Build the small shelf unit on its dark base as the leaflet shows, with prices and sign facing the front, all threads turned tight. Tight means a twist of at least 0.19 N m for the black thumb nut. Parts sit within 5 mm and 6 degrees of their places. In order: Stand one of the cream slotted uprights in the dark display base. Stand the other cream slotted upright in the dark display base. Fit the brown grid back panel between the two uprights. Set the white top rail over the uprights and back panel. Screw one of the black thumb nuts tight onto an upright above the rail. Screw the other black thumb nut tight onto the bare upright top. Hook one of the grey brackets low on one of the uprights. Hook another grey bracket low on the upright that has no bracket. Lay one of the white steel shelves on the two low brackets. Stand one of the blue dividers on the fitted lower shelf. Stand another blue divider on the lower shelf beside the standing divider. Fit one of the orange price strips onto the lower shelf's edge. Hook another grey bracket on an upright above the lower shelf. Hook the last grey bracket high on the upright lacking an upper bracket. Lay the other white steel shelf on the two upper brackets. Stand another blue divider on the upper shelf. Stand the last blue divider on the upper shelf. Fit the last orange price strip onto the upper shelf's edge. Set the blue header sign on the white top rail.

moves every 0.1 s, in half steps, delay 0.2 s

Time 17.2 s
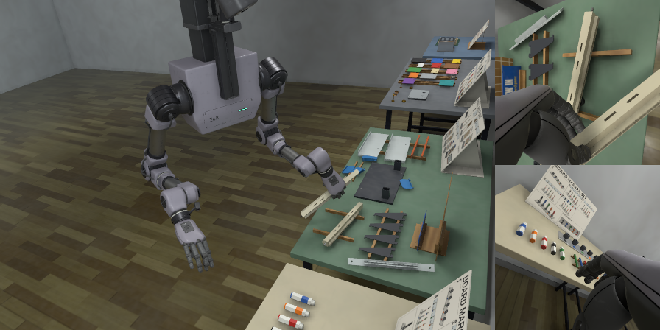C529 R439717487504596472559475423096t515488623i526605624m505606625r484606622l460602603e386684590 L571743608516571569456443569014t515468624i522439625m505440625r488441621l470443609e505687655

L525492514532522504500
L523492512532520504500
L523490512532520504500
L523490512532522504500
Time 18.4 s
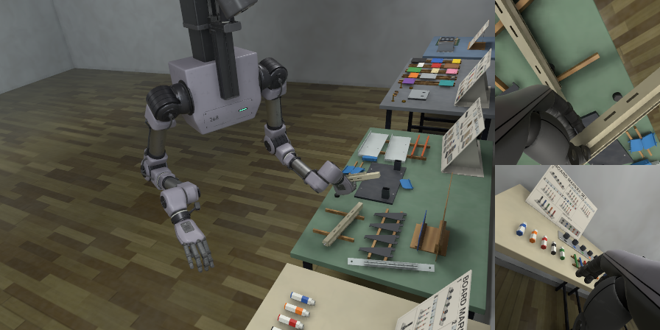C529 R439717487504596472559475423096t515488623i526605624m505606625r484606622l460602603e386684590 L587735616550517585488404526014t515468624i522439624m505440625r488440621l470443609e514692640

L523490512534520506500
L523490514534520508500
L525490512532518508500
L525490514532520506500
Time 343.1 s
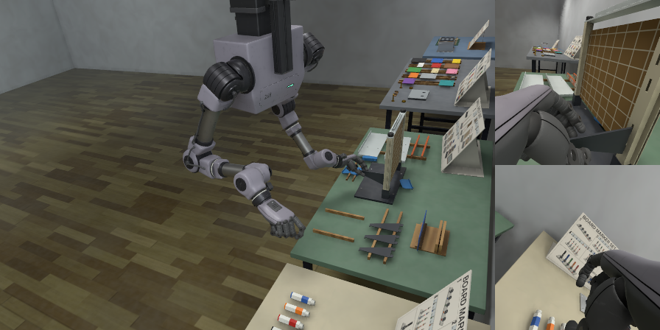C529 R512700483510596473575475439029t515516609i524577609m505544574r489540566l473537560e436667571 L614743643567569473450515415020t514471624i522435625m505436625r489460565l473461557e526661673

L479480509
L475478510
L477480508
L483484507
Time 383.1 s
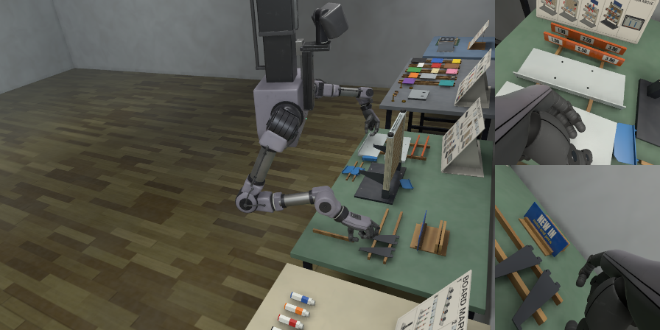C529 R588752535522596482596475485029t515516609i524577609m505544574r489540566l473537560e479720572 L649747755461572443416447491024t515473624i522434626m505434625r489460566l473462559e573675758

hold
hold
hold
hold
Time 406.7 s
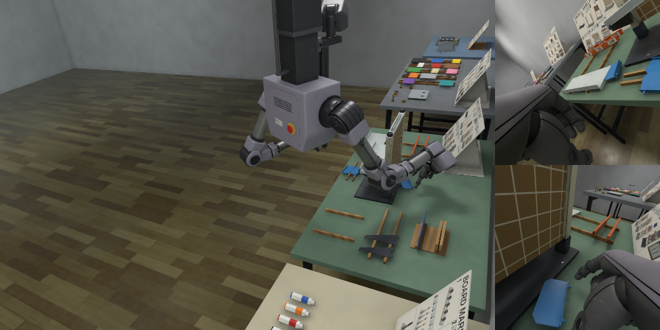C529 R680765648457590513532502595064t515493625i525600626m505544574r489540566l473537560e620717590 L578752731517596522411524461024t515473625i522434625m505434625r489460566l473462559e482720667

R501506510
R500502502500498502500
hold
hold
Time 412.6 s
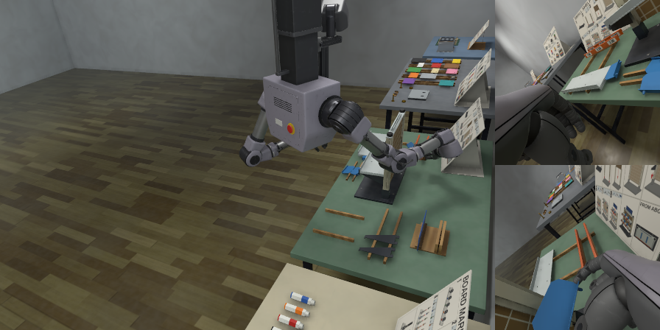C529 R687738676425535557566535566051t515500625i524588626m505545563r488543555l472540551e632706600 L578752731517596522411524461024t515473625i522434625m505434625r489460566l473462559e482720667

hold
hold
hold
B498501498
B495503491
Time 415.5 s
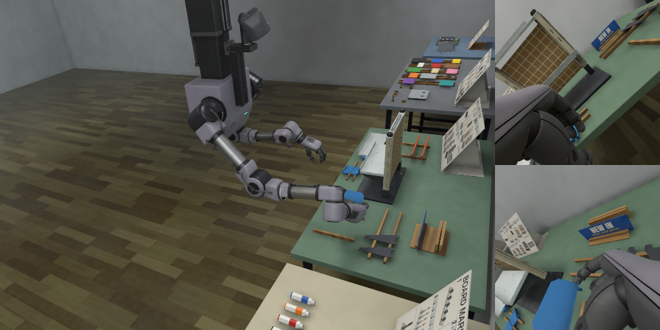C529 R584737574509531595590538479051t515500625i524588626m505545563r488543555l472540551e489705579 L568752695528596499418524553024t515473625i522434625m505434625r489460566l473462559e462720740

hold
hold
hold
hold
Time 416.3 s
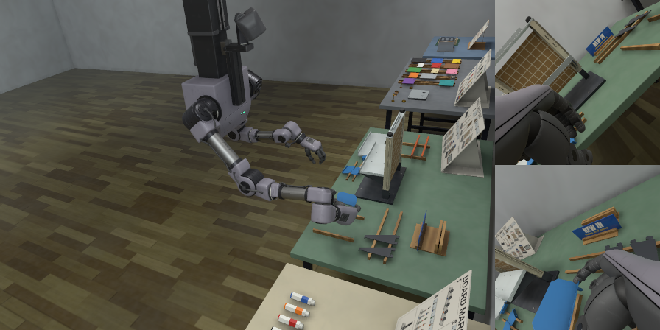C529 R578737572513531594589538475051t515500625i524588626m505545563r488543555l472540551e483705581 L567752693528596497421524556024t515473625i522434625m505434625r489460566l473462559e463720743

R541484551514518499500 L529470436492522499500t500499500
R542482557516520497500 L531466424490528499500t500495498i500503499m500503499r500500499l500500499
R540482557516518497500 L534462416488532499500t500501500i500501500m500501500r500500501l500501500
R533484546514516497500 L532460414488532499500r500500501
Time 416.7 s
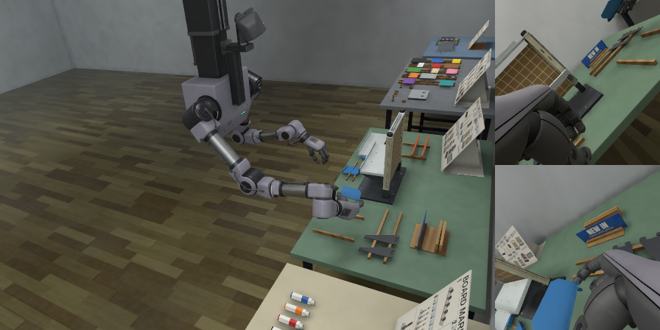C529 R584734580522524594587539470052t516500625i524588626m505545563r488543555l472540550e484708587 L571748683527596490428527564020t515470624i522435625m505435625r489460566l473462559e470724737

R526488534510512497500 L532460412490532499500i500499501m500499501l500500501
R513494517506506498500 L530460410490534499500
L530460412488534501500
L530460414488532501500
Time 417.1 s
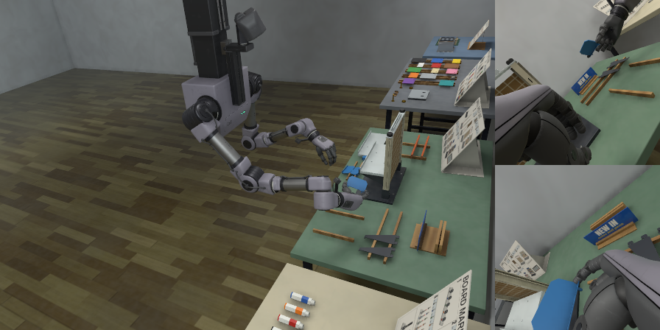C529 R592730590533514593584541464052t516500625i524588626m505545563r488543555l472541550e484711597 L578739665524594477445533577019t515470624i522436625m505436625r489460566l473463559e485728725

L530458414488532499500
Rt501523500 L528456412490534499500
R500500500 L528454414490534499500
L528452414488534499500
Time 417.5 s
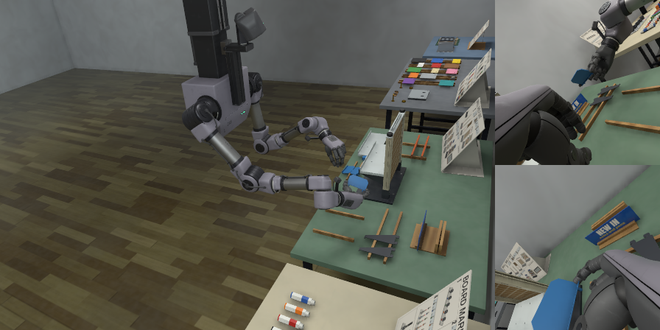C529 R592730590534513593584541464052t516500625i524588626m505545563r488543555l472541550e484711597 L584731646517592465465539585020t515470624i522436625m505436625r489460566l473462560e501728712

L528452416488534499500
L526452414490534499500
L524454413490532499500
L520460417490530499500
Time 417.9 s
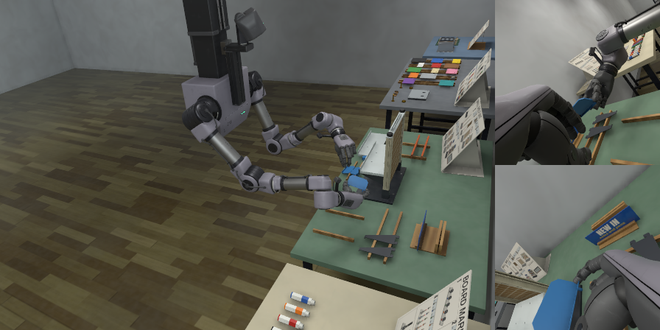C529 R592730590534513593584541464051t514500625i524588626m505545563r488543555l472541550e484711597 L589721627508589455487546588020t515470624i522436625m505436625r489460566l473462560e518723698

L515468425490528499500
Rt504522500 L508478438492522499500
L505486454494516500500
L502494476498508500500
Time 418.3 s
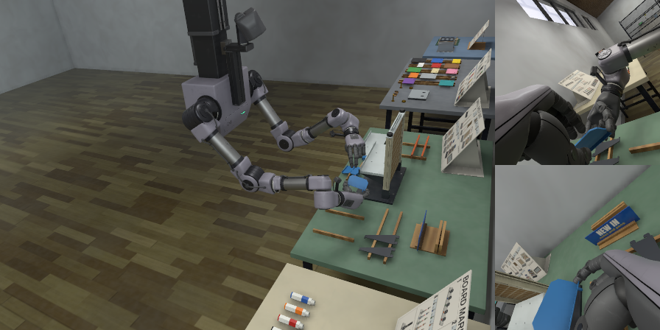C529 R592730590534513593584541464051t514500625i524588626m505545563r488543555l472541550e484711597 L593712609497586448507552585020t515470624i522436625m505436625r489460566l473462560e531713685

hold
hold
hold
hold
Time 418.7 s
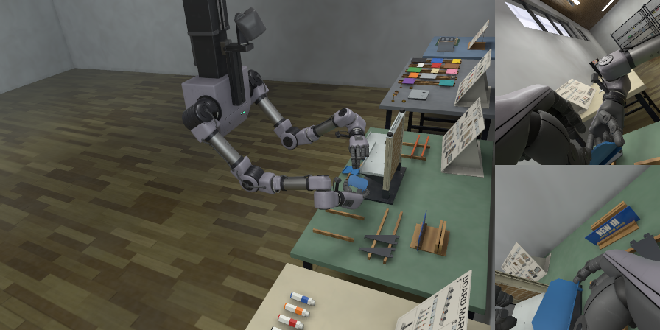C529 R592730590534513593584541464052t515500625i524588626m505545563r488543555l472541550e484711597 L594710603493584447514554583020t515470624i522436625m505436625r489460566l473462560e535709681

hold
hold
R502500500
hold
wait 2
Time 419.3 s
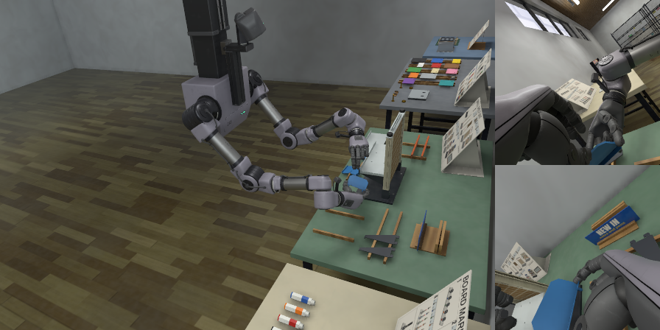C529 R592730590534513593584541464052t515500625i524588626m505545563r488543555l472541550e484711597 L594710603493584447514554583020t515470624i522436625m505436625r489460566l473462560e535709681

L500506498
L500512494
L499518490500502500500
L499520488
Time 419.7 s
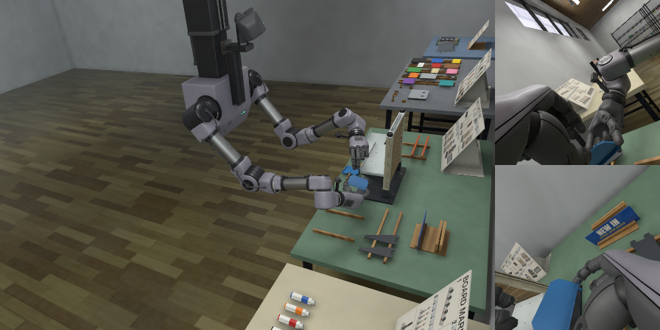C529 R592730590534513593584541464052t515500625i524588626m505545563r488543555l472541550e485711597 L594711603493584447514554583020t515470624i522436625m505436625r489460566l473462560e535709681

L499520488
L499520488
Rt501523500 L497522488
L499518490
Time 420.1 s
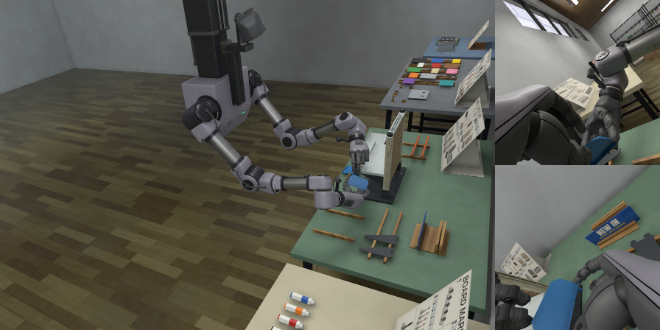C529 R592730590534513593584541464052t515500625i524588626m505545563r488543555l472541550e485711597 L593715600493584447514554583020t515470624i522436625m505436625r489460566l473462560e534709680

L499516490
L499512492
Rt504522500 L498510494
L500508496
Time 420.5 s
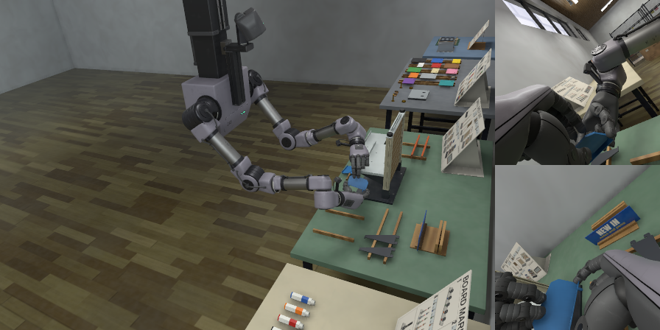C529 R592730590534513593584541464051t514500625i524588626m505545563r488543555l472541550e485711597 L593719598493584447514554583020t515470624i522436625m505436625r489460566l473462560e533709679

hold
L500500498
Lt500498500i500502500m500502500
Lt500495500i499506500m500505500
Lm500505500
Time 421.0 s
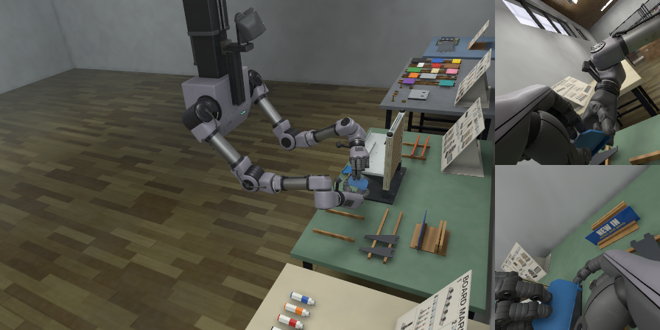C529 R592730590534513593584541464052t515500625i524588626m505545563r488543555l472541550e485711597 L593720597493584447514554583020t515470624i522436625m505436625r489460566l473462560e533709678

Lt500496500i499506500m500505500
Lt500496500i499506500m500505500
Lt500496500i499506500m500505500
Lt500496500i499506500m500505500
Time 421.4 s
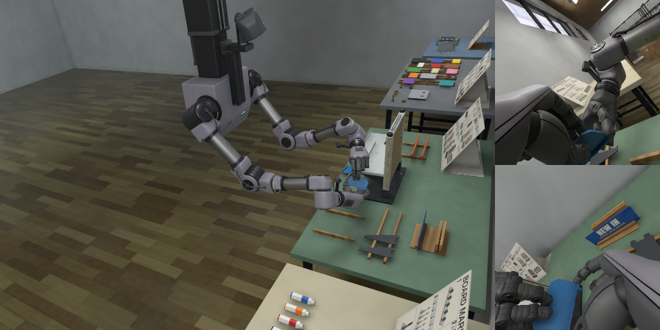C529 R592730590534513593584541464052t515500625i524588626m505545563r488543555l472541550e485711597 L593720597493584447514554583008t515465624i521443626m505442625r489460566l473462560e533709678

Lt500496500m500505500
Lt500495498i500505498m500502498
Lt502483493i499510495m500507495r500500497l500500498
Lt503472487i499515493m500511493
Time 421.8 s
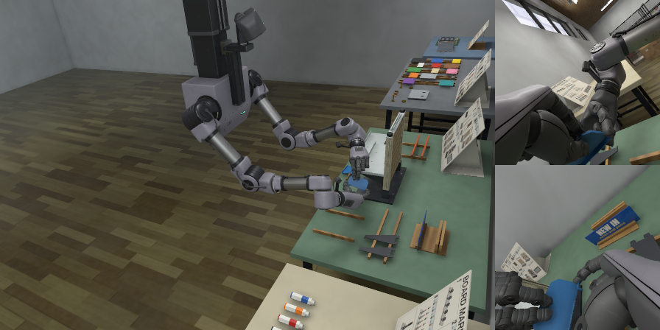C529 R592730590534513593584541464051t515500625i524588626m505545563r488543555l472541550e485711597 L593720597493584447514554583000t515463625i521447626m505447626r489460566l473462560e533709678

Lt504470485i499517492m500513493r500500497l500500497
Lr500500497
Li499518492r500500497l500500498
Lr500500497l500500498
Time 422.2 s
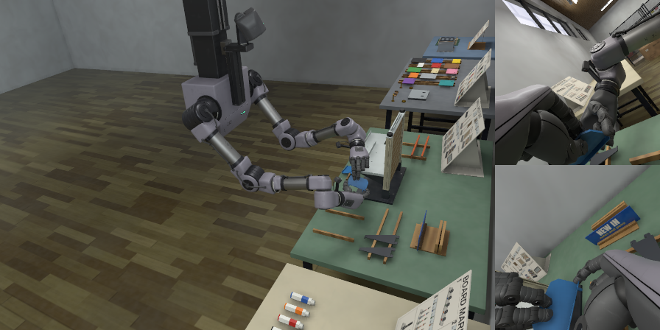C529 R592730590534513593584541464052t515500625i524588626m505545563r488543555l472541550e485711597 L593720597493584447514554583000t515460623i521448626m505448624r489460563l473462557e533709678

Lr500500497l500500498
hold
Rt502517501i499484500 Lr500499497l500499498
Rt501506500i500495500
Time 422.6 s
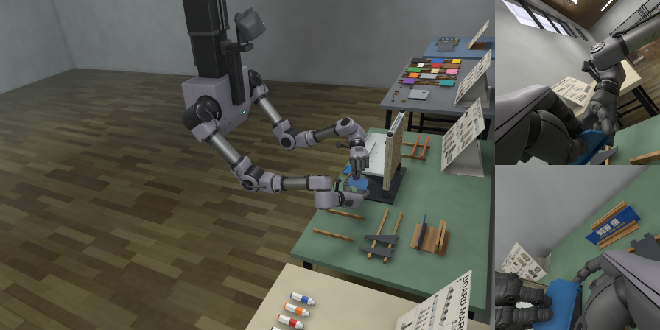C529 R592730590534513593584541464052t515500625i524588626m505545563r488543555l472541550e485711597 L593720597493584447514554583000t515460623i521448626m505448624r489460559l473462555e533709678

Rt500499500i500501500
Lr500499499l500499498
Rt500499500
Ri500501500
Rt500498500i500503500
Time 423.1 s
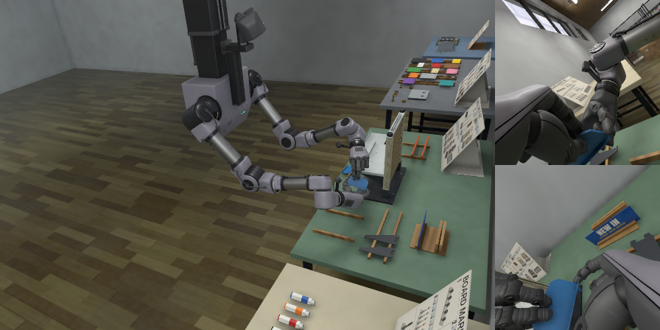C529 R592730590534513593584541464055t515498624i524590626m505545563r488543555l472541550e485711597 L593720597493584447514554583000t515460623i521448626m505448624r488458556l472461552e533709678

Rt500494500i501509500m500499503r500499503l500499503
Rt500494500i501509500m500499507r500499505l501498505
Rt500497500i500505500m500499509r500499505l501498506
Rr500499505l500498505
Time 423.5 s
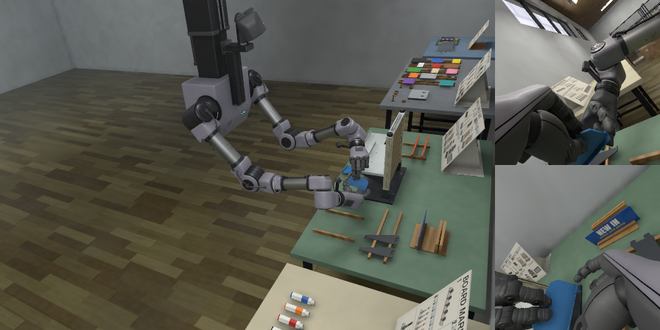C529 R592730590534513593584541464063t515493624i525597626m505544564r488543557l472540552e485711597 L593720597493584447514554583000t515460623i521448626m505448624r488458556l472461551e533709678

R498500496t500502500m500500504r500499505l500499504
R497498490m500500502r500498504
R493496481m500500502r500499503
R490496473
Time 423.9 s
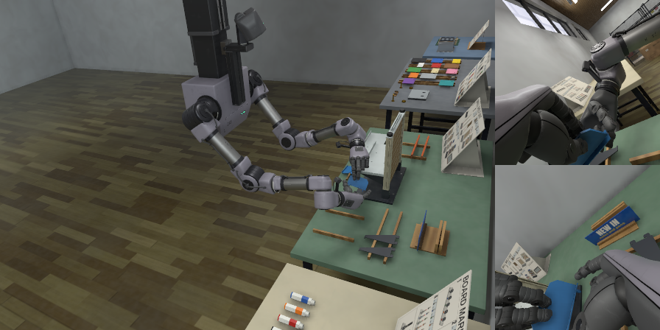C529 R592730590534513593584541464064t515493624i525600626m505543573r489541564l473537558e484711597 L593720597493584447514553583000t515460623i521448626m505448624r488458556l472461551e533709678

R488496467r500500501
R488496465
R488496467 Lt505472486i498519491r500499500l500499499
R492496477
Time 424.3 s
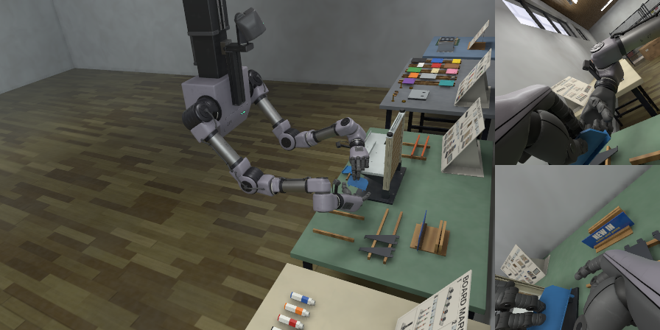C529 R590729584534513593584541464063t515493624i525600626m505543574r489540566l473537559e483711593 L593720597493584447514554583000t515460623i521448626m505448624r488458556l472461551e533709678

R495498488
hold
R500500500
hold
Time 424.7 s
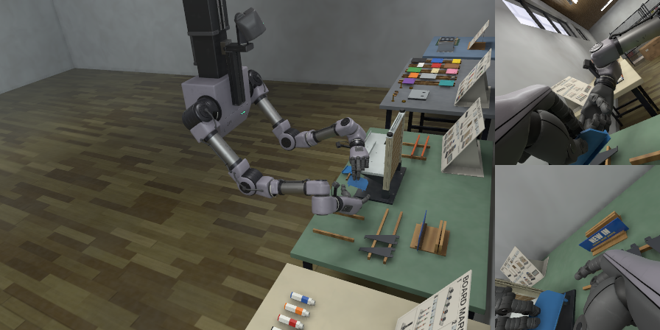C529 R588728580534513593584541464063t515493624i525600626m505543574r489540566l473537559e482710589 L593720597493584447514554583000t515460623i521448626m505448624r488457556l472460550e533709678

R498500500498500500500 L502500504
R490504497494500502500 L509500517502504496500
R478510494488500501500 L520498535505506492500
R463514491480498501500 L532498556509506489500
R449518488472498500500 L539496573511508485500
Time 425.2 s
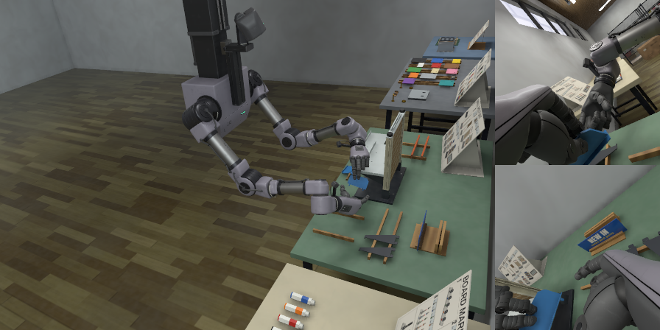C529 R587729579534516593584540463063t515493624i525600626m505543574r489540566l473537559e482711590 L594720599493585448517552584000t515460623i521448626m505448624r488457556l472460550e534709679

R441518486468498500500 L542496583511510483500t505472486m500512494
R435520483466498500500 L546498593513512481500
R433522485464496501500 L547498596514512479500
R431522485464496501500 L549496596515512479500
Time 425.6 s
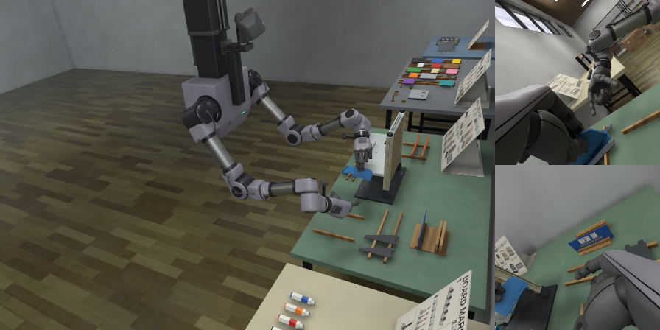C529 R576733576533536588584532456063t515493624i525600626m505543574r489540566l473537559e473716592 L603720616500589455528543586000t515460623i521448626m505448625r488457556l472460550e540707687

R429520485464496501500 L550498594515512479500
R429520485464498501500 L552500592513512481500
R427520487464498501500 L556502590514512479500
R431518489466498502500 L558506584514510477500
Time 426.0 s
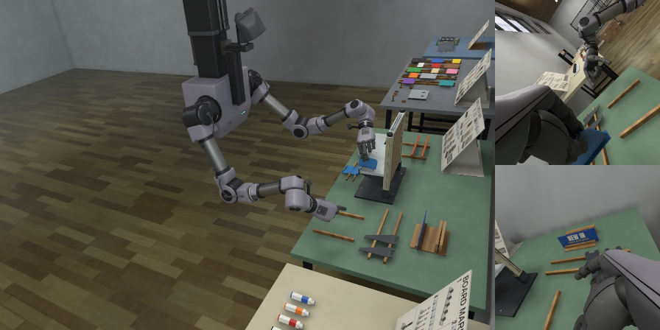C529 R561739572531558575585520450063t515493624i525600626m505543574r489540566l473537559e462722595 L614720636511593464541529587000t515460623i521448626m505448625r488457556l472460550e548704699

R429518487464496501500 L557516576512508477500
R427518487464496501500 L552522566509506481500
R427518489466498504500 L539524549509506485500
R426516491466498504500 L528522534507504488500
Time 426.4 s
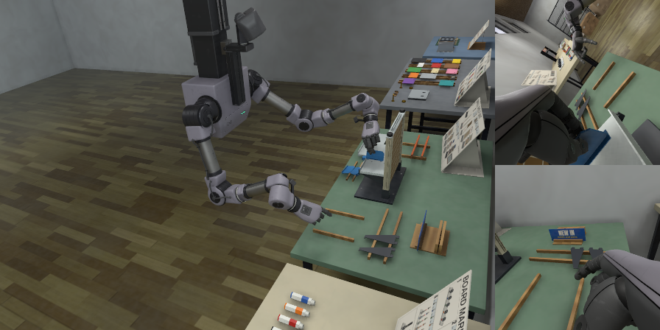C529 R545743569529577558585507448063t515493624i525600626m505543574r489540566l473537559e448727600 L627722654524592470551515585000t515460623i521448626m505448625r488457556l472460550e555699707

R428514491464498503500 L515514517504502494500
R427514489464498503500
R426514491464498503500
R426514491464496503500
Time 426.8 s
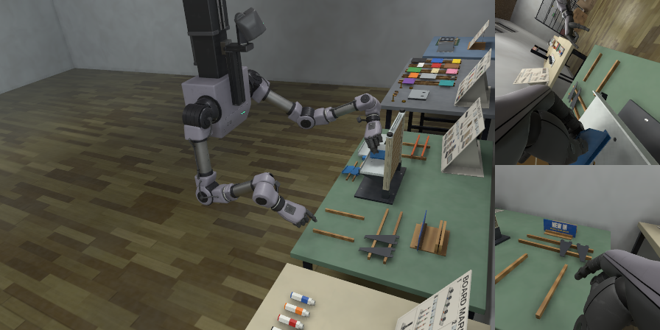C529 R530747566526590536586495449063t515493624i525600626m505543574r489540566l473537559e434729605 L632725660529592473554508584000t515460623i521448626m505448625r488457556l472460550e557696710

R426514493466496506500
R426512493466498506500
R428510493464498505500 Li498520490m500511494
R428510493464498505500
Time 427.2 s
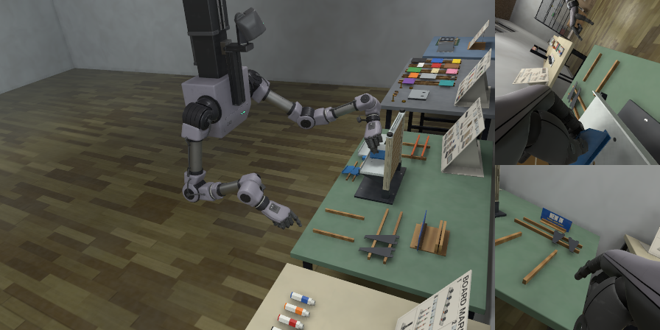C529 R514750564523597512587485453063t515493624i525600626m505543574r489540566l473537559e418728612 L632725660529592473554508584000t515460623i521448626m505448625r488457556l472460550e557696709

R434508495468498506500
R440506496472498506500
R452506497476498504500
R466504498482498503500
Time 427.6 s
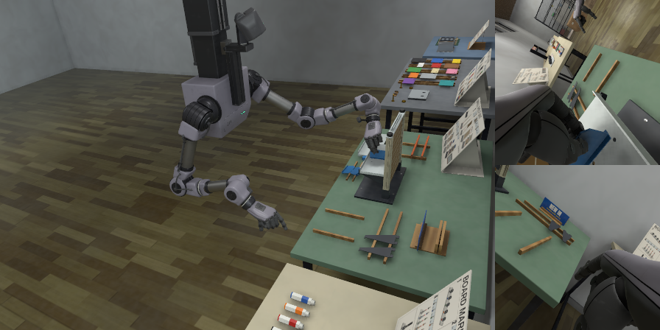C529 R499752561519597487589477459063t515493624i525600626m505543574r489540566l473537559e403723620 L632725660529592473554508584000t515460623i521448626m505448625r488457556l472460550e557696710

R482502499
R494502500498500502500
hold
R502500500
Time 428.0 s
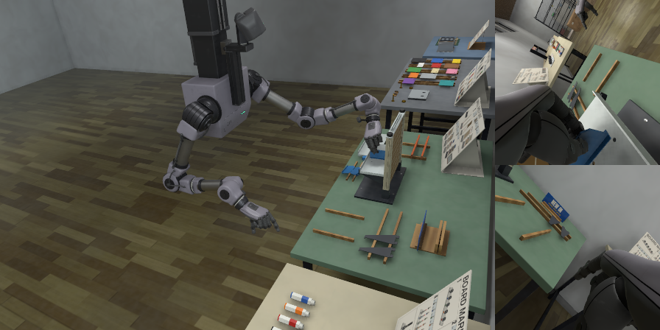C529 R493752561517596477589475463063t515493624i525600626m505543574r489540566l473537559e395719624 L632725660529592473554508584000t515460623i521448626m505448625r488457556l472460550e557696709

hold
L498504500498500498500
L498506500
L498510502498502498500
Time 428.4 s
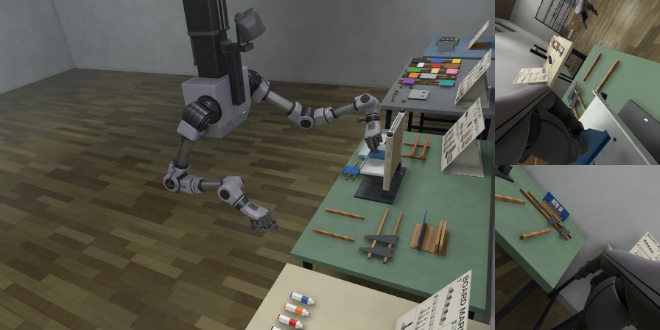C529 R493752561517596478590476463063t515493624i525600626m505543574r489540566l473537559e396720624 L632725660529592473554508584000t515460623i521448626m505448625r488457556l472460550e557696709

L500510502498502498500
L498512500498502498500
L498510500498500498500
L498510500498500498500
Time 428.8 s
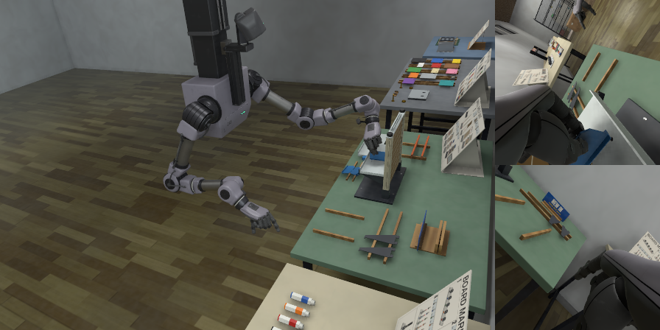C529 R493752561517596478590476463063t515493624i525600626m505543574r489540566l473537559e396720624 L631727660530591472555508583000t515460623i521448626m505448625r488457556l472460550e556697710

L500512502
L500510500
L500508500
L500506500
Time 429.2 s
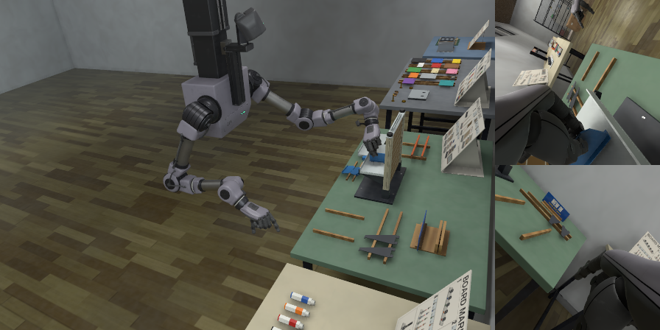C529 R493752561517596478590476463063t515493624i525600626m505543574r489540566l473537559e396720624 L631730660531590471555508583000t515460623i521448626m505448625r488457556l472460550e555698711

L500506500
hold
hold
L500502500t504478491i499515493m500508496
